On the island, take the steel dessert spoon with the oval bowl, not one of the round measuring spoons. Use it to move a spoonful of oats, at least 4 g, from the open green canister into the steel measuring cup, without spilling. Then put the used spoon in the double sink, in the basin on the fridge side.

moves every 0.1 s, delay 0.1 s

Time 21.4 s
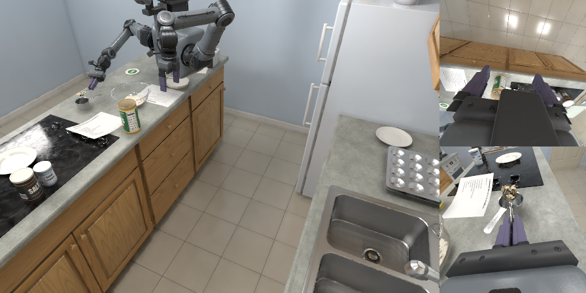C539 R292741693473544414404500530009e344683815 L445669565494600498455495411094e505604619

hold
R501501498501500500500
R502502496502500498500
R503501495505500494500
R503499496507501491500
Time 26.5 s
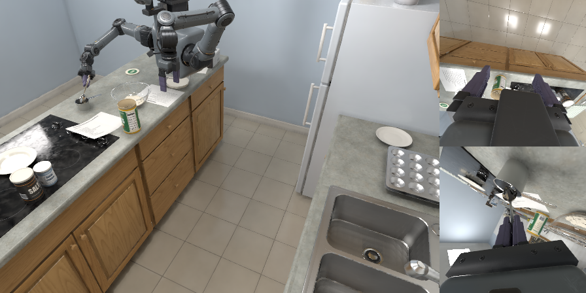C539 R292730683519540410569560541009e328678803 L445669565494600498455495411094e505604619

R500489503501488513500
R500489503501488513500
R500488503501488513500
R500488502501487514500
R504490500500487513500
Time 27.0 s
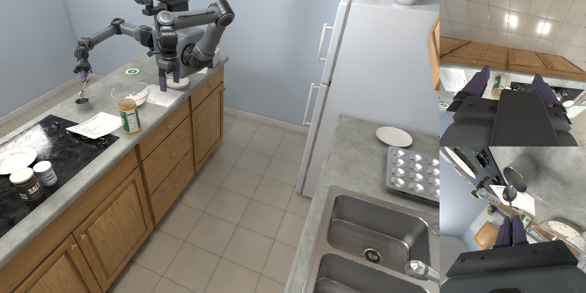C539 R292724685528549417537574556009e324676800 L444669565494600498455495411094e505604619

R508491498500487513500
R513492495499487513500
R517493492498487512500
R520494490497487511500
R520493488497486511500
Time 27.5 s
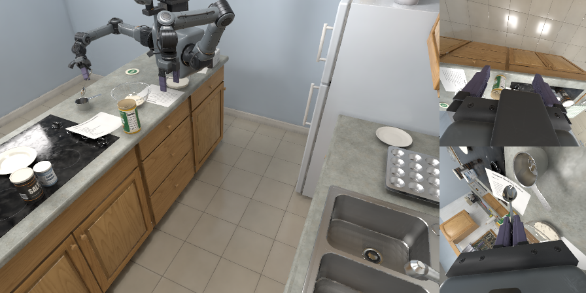C539 R298719682536555425503580560009e322675796 L444669565494600498455495411094e505604619

R520493488497486512500
R520494488497487512500
R520494488497487511500
R520493488497487512500
R519492487497486512500e492491488
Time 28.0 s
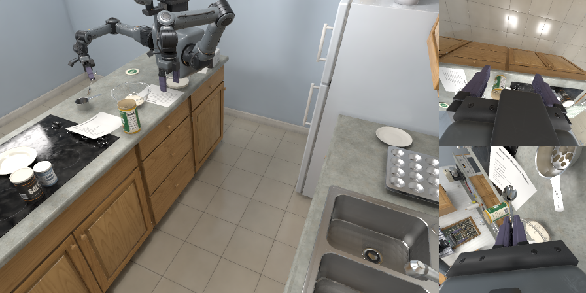C539 R309715675541560432470580552009e318673791 L445669565494600498455495411094e505604619

R519492487497486512500
R518492486497487512500
R518493486497487511500
R519492486496486511500
R518491485497486512500
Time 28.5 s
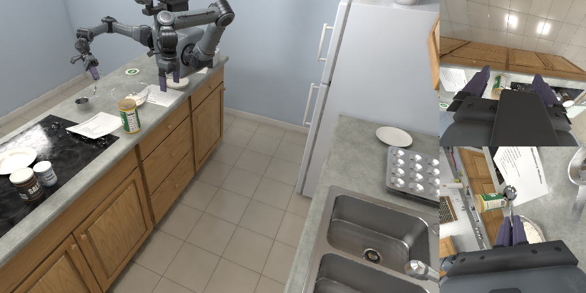C539 R319712668543566439443573538009e314669784 L445669565494600498455495411094e505604619

R518491485497487512500
R518491485497487512500
R518491485497487511500
R517490483497487511500e494483478
R517489483497486512500
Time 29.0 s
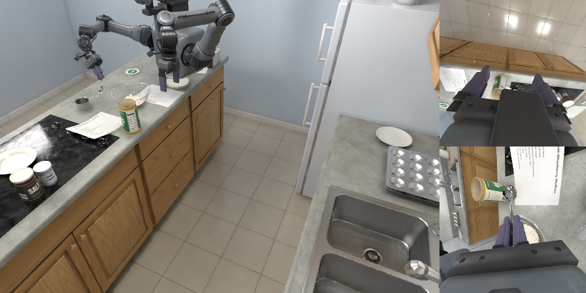C539 R330706659542573447419556513009e308661770 L444669565494600498455495411094e505604619

R518489483497486512500
R518489483497487512500
R518489483496487512500
R519491483496487511500
R519492484495487511500
